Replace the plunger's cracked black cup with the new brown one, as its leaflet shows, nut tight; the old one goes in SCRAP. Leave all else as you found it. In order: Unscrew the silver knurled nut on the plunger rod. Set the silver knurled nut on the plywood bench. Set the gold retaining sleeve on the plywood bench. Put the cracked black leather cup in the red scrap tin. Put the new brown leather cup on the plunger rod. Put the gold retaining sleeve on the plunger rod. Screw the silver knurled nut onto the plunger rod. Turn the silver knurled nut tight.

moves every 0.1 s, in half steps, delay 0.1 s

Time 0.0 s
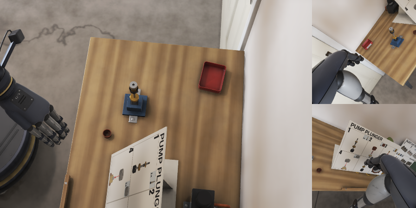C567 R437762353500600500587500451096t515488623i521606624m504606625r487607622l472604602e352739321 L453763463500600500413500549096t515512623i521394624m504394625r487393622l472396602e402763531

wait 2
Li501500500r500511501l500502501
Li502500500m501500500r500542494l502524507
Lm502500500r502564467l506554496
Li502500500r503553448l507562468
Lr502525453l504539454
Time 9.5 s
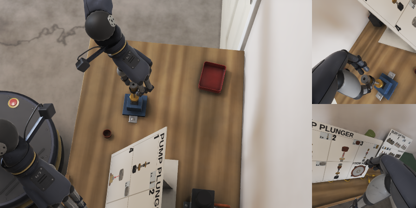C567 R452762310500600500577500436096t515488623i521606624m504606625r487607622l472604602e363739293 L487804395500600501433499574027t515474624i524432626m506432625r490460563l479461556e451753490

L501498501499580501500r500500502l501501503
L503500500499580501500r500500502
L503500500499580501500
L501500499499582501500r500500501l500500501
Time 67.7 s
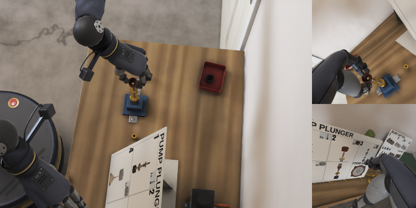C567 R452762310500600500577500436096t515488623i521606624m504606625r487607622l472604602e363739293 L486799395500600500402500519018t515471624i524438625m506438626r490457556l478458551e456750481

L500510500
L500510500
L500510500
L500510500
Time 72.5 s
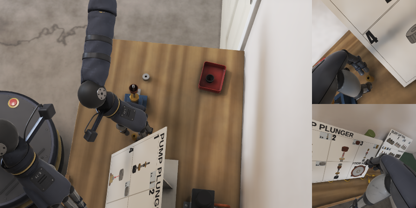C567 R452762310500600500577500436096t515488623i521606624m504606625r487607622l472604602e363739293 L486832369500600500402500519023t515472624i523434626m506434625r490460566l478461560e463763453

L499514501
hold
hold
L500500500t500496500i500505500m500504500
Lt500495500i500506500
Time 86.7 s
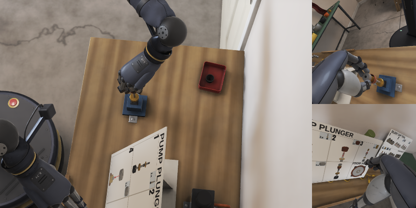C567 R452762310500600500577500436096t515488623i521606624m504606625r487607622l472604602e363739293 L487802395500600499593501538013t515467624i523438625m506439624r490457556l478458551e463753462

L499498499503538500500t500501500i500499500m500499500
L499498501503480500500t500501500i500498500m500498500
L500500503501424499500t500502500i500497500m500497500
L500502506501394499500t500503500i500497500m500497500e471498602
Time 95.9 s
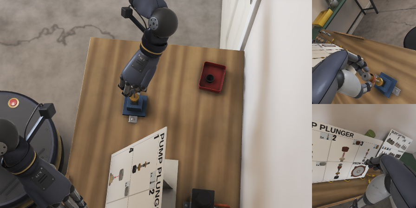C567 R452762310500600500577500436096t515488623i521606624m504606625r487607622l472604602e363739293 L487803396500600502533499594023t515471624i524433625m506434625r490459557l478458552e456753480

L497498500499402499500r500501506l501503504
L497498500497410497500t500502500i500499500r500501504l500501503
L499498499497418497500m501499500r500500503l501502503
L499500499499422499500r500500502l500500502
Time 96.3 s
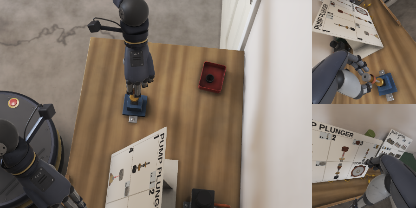C567 R452762310500600500577500436096t515488623i521606624m504606625r487607622l472604602e363739293 L486803396500600501475499597025t515473624i524433625m506433625r490460562l478461556e450752491

L499500499500422500500r500500502
L499500499500422500500r500500502l500500502e504494499
L499500499499418499500r500500503l500500503
L499498499499412499500t501496499i500501500m500502499r500500502l501500502
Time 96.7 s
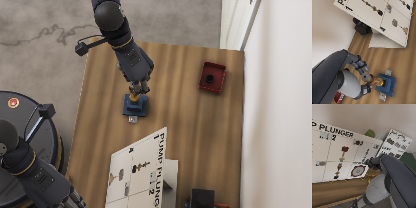C567 R452762310500600500577500436096t515488623i521606624m504606625r487607622l472604602e363739293 L486803396500600500425500566026t515473624i524433625m507433625r490460564l478461558e450751491

L500500497500404500500t500496500i500504500m500505500r500500502
L500500497500396500500
L500500497501390499500m500504501
L501500499503422500500t500498500i500504500m500503500
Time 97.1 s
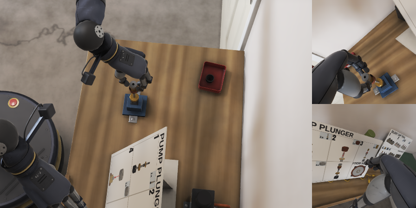C567 R452762310500600500577500436096t515488623i521606624m504606625r487607622l472604602e363739293 L486803395500600499400500496018t515470624i524436625m507437625r490460566l479461559e458752476

L499500499503472500500t500497501
L498500504501532501500t500499500i500501500
L498502504501586501500t501496499m499503499r500500499
L500502506501604501500t501490497i499503499m499505498r500500497l500500498
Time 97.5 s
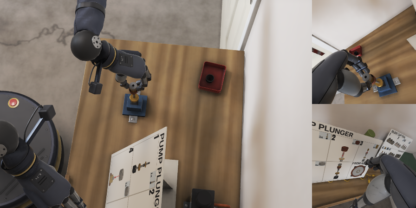C567 R452762310500600500577500436096t515488623i521606624m504606625r487607622l472604602e363739293 L486803395500600500401500513016t515469624i524437625m506439625r490460566l479461559e456753480

L500500503500602500500t501487496i499506498m499506498l500500497
L500498500499596501500t500489496m500505498r500500497
L501498499499590501500t500488497i499508498m500506498r500500497l501499497
L501498499497584500500r500500497
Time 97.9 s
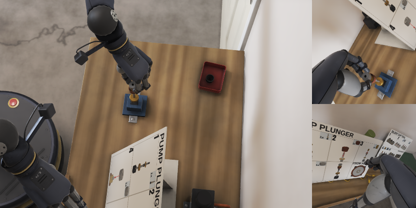C567 R452762310500600500577500436096t515488623i521606624m504606625r487607622l472604602e363739293 L486803395499600502434498575013t516467624i524438625m506441625r490460562l479461556e449752491

L500498500497582500500t499489497r500500497l501499498
L501500501499580501500t499488496r500500497l500500498
L500500500499580501500e517498480
L501498499499586501500r500499497l500500498
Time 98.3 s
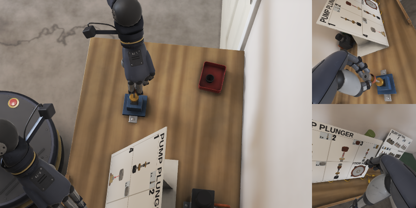C567 R452762310500600500577500436096t515488623i521606624m504606625r487607622l472604602e363739293 L486803396500600501489499599013t515467624i524438625m506441625r490460559l479460553e450752490

L501498499500592500500
L500500500500598500500
L499500499499608501500r499499499l500499499
L500500497499614501500e540502401
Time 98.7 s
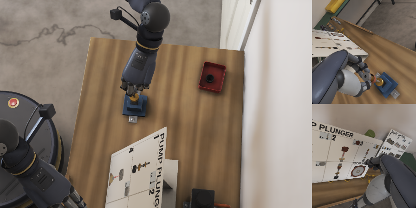C567 R452762310500600500577500436096t515488623i521606624m504606625r487607622l472604602e363739293 L487803396500600500560500580013t515467624i524438625m506441625r490459557l479460552e458755476

L500500497500616500500
L499498499501602499500r500498499l500499499
L499498499503560500500
hold
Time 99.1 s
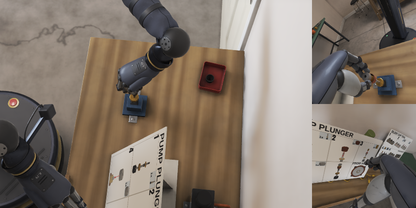C567 R452763310500600500577500436096t515488623i521606624m504606625r487607622l472604602e363739293 L487803395499600500597501524013t515467624i524438625m506441625r490457556l478458551e463755458

L500498503501502499500
hold
hold
L500498500500502500500t499489497m500505498
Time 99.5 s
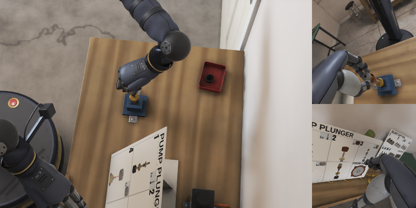C567 R452762310500600500577500436096t515488623i521606624m504606625r487607622l472604602e363739293 L487803395500600500597500523013t515467624i524438625m506441625r490457556l478458551e464755457

L500500500500496500500t499495499i499503499m500502499
L499500501501454499500t500501500i500499500m500499500
L498500504501408499500t501502500i500498500m500498500e479496587
L500498506499386499500t501503500i500497500m500497500
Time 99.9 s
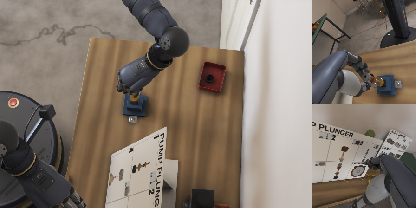C567 R452763310500600500577500436096t515488623i521606624m504606625r487607622l472604602e363739293 L487803395500600501584499554016t514469624i524437625m506439625r490457556l478458551e462755466

L498498504499382499500t501503500i500496500m500496500
L499498501499390499500t500503500
L499498499497398500500m500498500
L497500497497406500500m500497500r500501501l500501501
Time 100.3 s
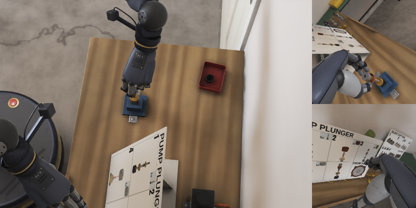C567 R452762310500600500577500436096t515488623i521606624m504606625r487607622l472604602e363739293 L487803396500600501517499599023t515472624i524433625m506435625r490457556l478458551e453753486

L497500500499414499500r500501502
L497500500499420499500t500501500r500502506l501502505
L497500500499422499500r500501504l501501504e492490515
L499500499500422500500r500503504l501502504
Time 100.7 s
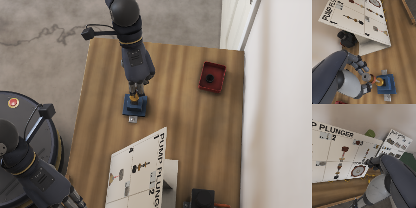C567 R452762310500600500577500436096t515488623i521606624m504606625r487607622l472604602e363739293 L486803396500600501456499590025t515473624i524433625m506433625r490459561l479460555e449752492

L500498497500422500500i500501500m501501500r500501506l500501505
L499500499500416500500t501497500r500500505
L499500499500408500500t501493499i499504499m500504499r500499502l500499501
L500500497500400500500t500496500i500505500m500505500r500499501l500500501
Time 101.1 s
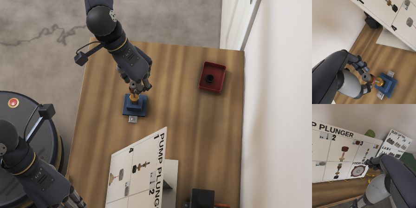C567 R452762310500600500577500436096t515488623i521606624m504606625r487607622l472604602e363739293 L486803396499600500411499546021t515471624i524435625m507434625r490460566l478461559e452752487

L500500497501392499500t500497500m500505500
L500500497501400499500t500498501i500503501
L499500499501442499500t501497499i499500499m500501499
L499500501503496500500t501491498i499502499m499503498r500500497l501499498
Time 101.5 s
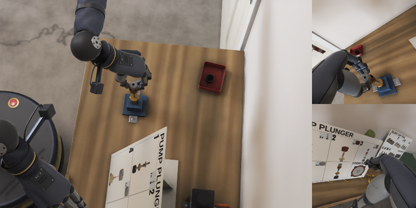C567 R452763310500600500577500436096t515488623i521606624m504606625r487607622l472604602e363739293 L486803395501600499401500483016t515469625i524439626m507437626r490460566l478461560e459754472

L498502504503556503500t502487496i499504498m499506497
L498500504501596501500t501490497l501499497
L498500504500606500500r500500497l501500497
L501500501500604500500t499491497
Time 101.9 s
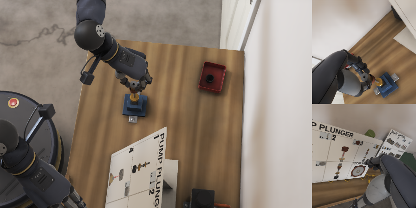C567 R452762310500600500577500436096t515488623i521606624m504606625r487607622l472604602e363739293 L486803395500600501408500540013t517466624i523439625m506438625r490460563l479460557e453753485

L503500500499596501500r500500497l500500498
L501500501499586501500t498489497i499506499m500507498r500500497l500500498
L501500501497582500500l500500498
L501500501499580501500r500499497l500499498
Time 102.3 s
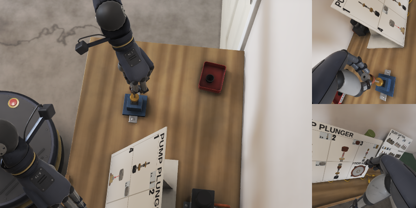C567 R452762310500600500577500436096t515488623i521606624m504606625r487607622l472604602e363739293 L486803395500600501453499588013t516467624i523440625m506438625r490460559l479460554e449753492

L503500500499580501500
L501500499499584501500e520498474
L501500499499590501500t498488496i500504498r499499498l500499498
L501500499499594501500
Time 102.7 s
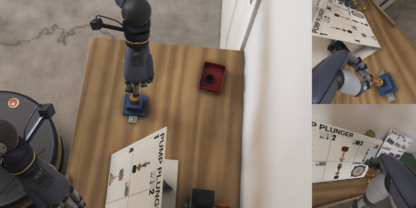C567 R452762310500600500577500436096t515488623i521606624m504606625r487607622l472604602e363739293 L486803396501600501515499599013t516467624i523440625m506438625r490459557l479459552e453753486

L501500499500602503500
L501500499501612501500
L500500497501616501500
L499500496501616501500t498489496i499503499r500499500e532502390
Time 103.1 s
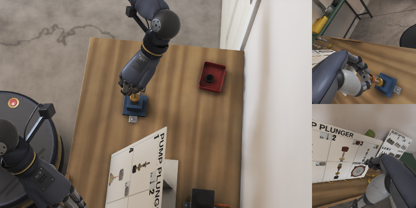C567 R452762310500600500577500436096t515488623i521606624m504606625r487607622l472604602e363739293 L487803396501600500582499557013t516467624i524440624m506438625r490458556l478459551e461756468

L499500496501584501500t499495499i500501500m500503499
L499498499501536501500t500501500i500499500m500499500r500501500
L499500501500476500500t500502500i500498500m500498500r500501500
L500500503501420499500t500503500i500497500m500497500e484496571
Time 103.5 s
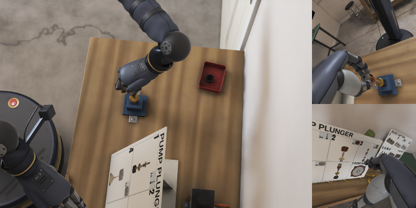C567 R452762310500600500577500436096t515488623i521606624m504606625r487607622l472604602e363739293 L487803395500600500595500532016t516468624i524439625m506436626r490459556l478459551e463756460

L500500506501390499500t500504500i500496500m500496500
L498498504500382500500t500503500m500497500
L497498500499386501500
L496498498497392500500t500501500l500500501
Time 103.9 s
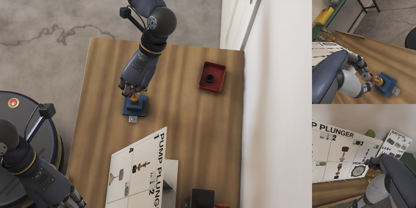C567 R452762310500600500577500436096t515488623i521606624m504606625r487607622l472604602e363739293 L487803396500600501540499592023t516472624i524435625m506433626r490459556l478459551e456755481

L499498499499400499500t500501500r500500503l500501503
L499498499499410499500i500499500r500501503
L499498499499416499500r500501507l501502506
L497500500499418499500t500501501i500498501l500500504
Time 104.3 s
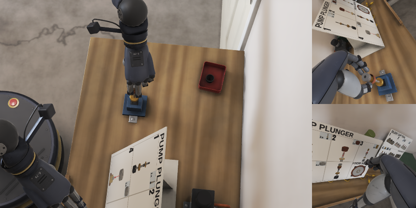C567 R452762310500600500577500436096t515488623i521606624m504606625r487607622l472604602e363739293 L486803396500600501471499596024t515473624i524434625m506433626r490460560l478460554e449753491

L499498499499420499500r500500503l500500503e497492506
L499498499500420500500t499500500m501501499r500500504l501500503
L499500499500414500500t500496499i500501500m501502499r500500503
L500502497500406500500t500491498i499504499m500505499r500500501l501501501
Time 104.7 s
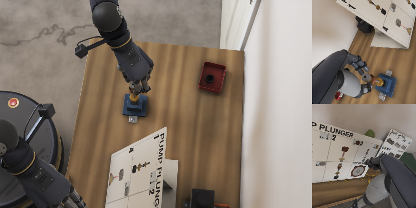C567 R452762310500600500577500436096t515488623i521606624m504606625r487607622l472604602e363739293 L486803396499600500421499561024t515472624i524433626m506434625r490460565l479460559e450753490

L500500497501400499500t500495500i500506500m500504501r500500501l500500501
L500500497501392499500m500504501
L500500497501400499500t500504500i500501500m500499500
L499500499501442499500t501496499m500501499
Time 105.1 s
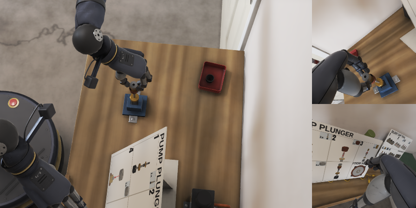C567 R452762310500600500577500436096t515488623i521606624m504606625r487607622l472604602e363739293 L486803395500600499400500490017t514469624i524438626m506437626r490460566l479461560e459756474

L499500501503496500500t502490497i499503499m500504498r500500497l500500497
L500500503503556503500t502485496i499507498m500508497
L498500504501596501500t501489497i499506498m500507498r500500497l501500497
L498500504500606500500t500489497i499506498r500500497l501499498
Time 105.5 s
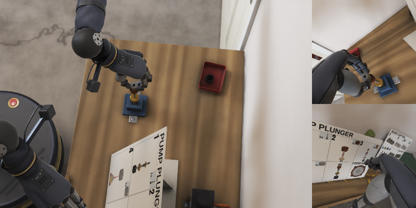C567 R452762310500600500577500436096t515488623i521606624m504606625r487607622l472604602e363739293 L486803395500600501402500521013t517466624i523438625m507438625r490460563l479460557e455755481

L500500503499604501500t499488496i499506498m499506498r500500497l501499498
L500500500499596501500l500500498
L501500499499586501500r500500497l500500498
L501500501499582501500l500500498
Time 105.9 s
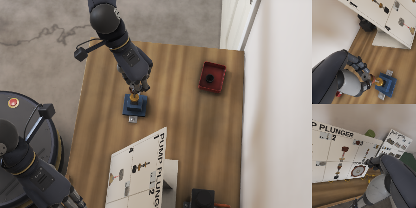C567 R452762310500600500577500436096t515488623i521606624m504606625r487607622l472604602e363739293 L486803395500600501440499580013t516466624i523438625m506439625r490460560l479460555e449754492

L501500501497580500500
L501500499499580501500t499488496r500499498l500499498
L501500499499582501500e521504470
L501500499499590501500
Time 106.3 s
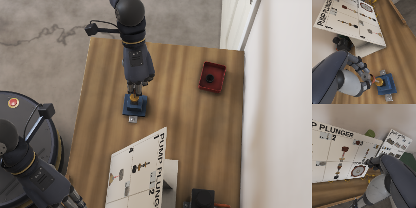C567 R452762310500600500577500436096t515488623i521606624m504606625r487607622l472604602e363739293 L486803396500600501497499600013t516466624i523438625m506439625r490459558l478459552e451754489

L501500499500600500500t498488497r500499499l500499499
L501500499500608500500
L500500500500614500500e541506406
L499500499501616501500t499488496r499499499
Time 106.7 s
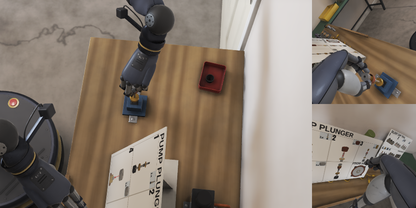C567 R452762310500600500577500436096t515488623i521606624m504606625r487607622l472604602e363739293 L487803396500600500570500572013t515466624i523438625m506438625r490459557l478458551e459757473

L500500497501614501500
L500500497501578501500
L499498499503532500500
hold
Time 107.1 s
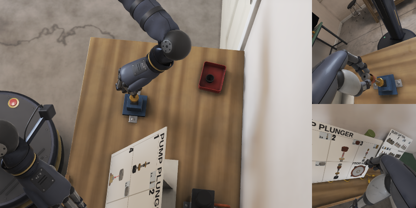C567 R452763310500600500577500436096t515488623i521606624m504606625r487607622l472604602e363739293 L487803395499600500597501523013t515466624i523438625m506438625r490458556l478458551e463757457

hold
hold
L499500499500502500500t499491497i500504499m500505498
L499500499500494500500t500496499i500502500m500502499
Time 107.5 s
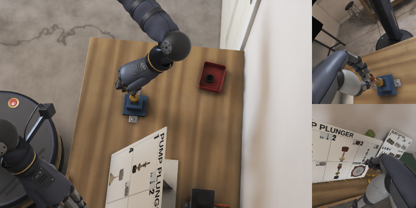C567 R452762310500600500577500436096t515488623i521606624m504606625r487607622l472604602e363739293 L487803395500600500597500522013t515466624i523438625m506438625r490458556l478458551e463757457

L500500500501452499500t500501500i500499500m500499500e491496543
L500500503501408499500t500502500i500498500m500498500
L500500506499388499500t500503500i500496500m500497500
L498500504499384499500t501503500i500496500m500497500
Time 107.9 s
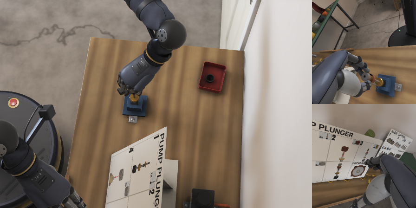C567 R452762310500600500577500436096t515488623i521606624m504606625r487607622l472604602e363739293 L487803395500600501570499571018t515469624i524436625m506436625r490458556l478458551e459757472

L499500501499388499500e459480594
L497498500497394500500t500503500i500499500m500498500r500501502l500501501
L497498500497402500500t500503500r500502506l501502505
L497498500499412499500l500501503
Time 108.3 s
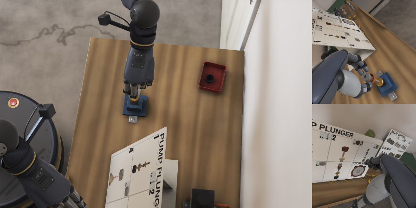C567 R452762310500600500577500436096t515488623i521606624m504606625r487607622l472604602e363739293 L486803396500600501498499600024t515472624i524433625m506433625r490459558l478459553e451754489

L499498499499418499500l501502505
L499500499499420499500i500499500m501500500r500500502l500501504
L499500499500418500500r500500502
L499500499500418500500t500498500i500502500m500502500r500500504l500500503
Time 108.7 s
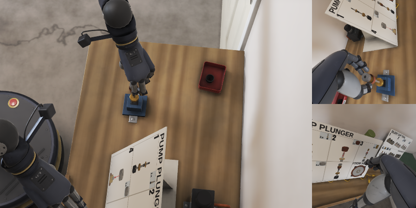C567 R452762310500600500577500436096t515488623i521606624m504606625r487607622l472604602e363739293 L486803396500600501440499580026t515473624i524433625m506433625r490460563l478461558e449753492

L499498499500412500500t500496500i500502500r500500502l501500501
L500500500500406500500t500498500m500502500r500500502l501500501
L500500497501398499500t500496500i500504500m500505500
L500500497501388499500t500497500i500504500m500505500
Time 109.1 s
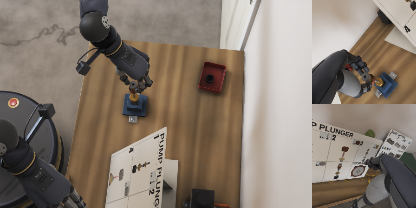C567 R452762310500600500577500436096t515488623i521606624m504606625r487607622l472604602e363739293 L486803395499600500403500523020t515470624i524435625m506435625r490460566l479461560e455755482

L500500497501410499500t500497500i500504500
L499500499503456500500t500497499i500501500m500502499
L499502501503514500500t502491498i499503499m500503498r500499498l500500498
L500502503501572501500t502486496i499505498m500506497r500500497
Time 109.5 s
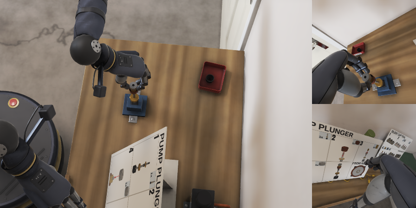C567 R452763310500600500577500436096t515488623i521606624m504606625r487607622l472604602e363739293 L486803395500600500401500489015t515468624i524438625m506439625r490460566l479461559e459757474

L500500506501602501500l501500497
L498500504500608500500i499507498m500506498r500500497
L499500501499602501500r500500497l501499497
L500500500499592501500
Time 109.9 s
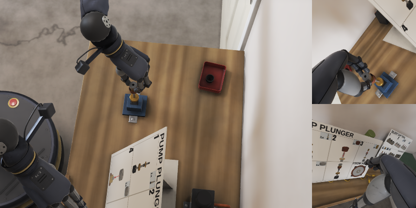C567 R452762310500600500577500436096t515488623i521606624m504606625r487607622l472604602e363739293 L486803396500600501421499561013t516467624i524438625m506440625r490460562l479461556e450755489

L501500499499584501500t499488496r500500497l500500498
L500500500499582501500l500500498
L501500501497582500500
L503500500497580500500r500499497l500499498
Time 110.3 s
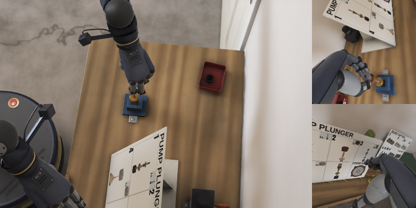C567 R452762310500600500577500436096t515488623i521606624m504606625r487607622l472604602e363739293 L486803396500600501472499596013t516467624i524438625m506440625r490460559l479460554e449755491

L501500499500584500500e523506466
L500500500500594500500
L501500499500602500500r500499499l500499498
L500500497500608500500e542514413
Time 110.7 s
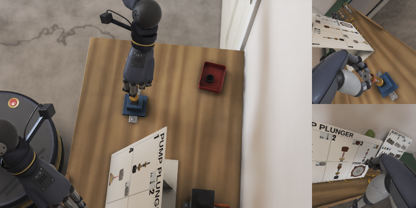C567 R452762310500600500577500436096t515488623i521606624m504606625r487607622l472604602e363739293 L487803396500600500539499592013t516467624i524438625m506440625r490459557l478459552e455757481

L499500499500614500500
L499500499501616501500m500505498r500498499e536504391
L500500497501606501500t499492498i499505499m500504499r500499500
L501498499501566499500t500498500i500501500m500501500
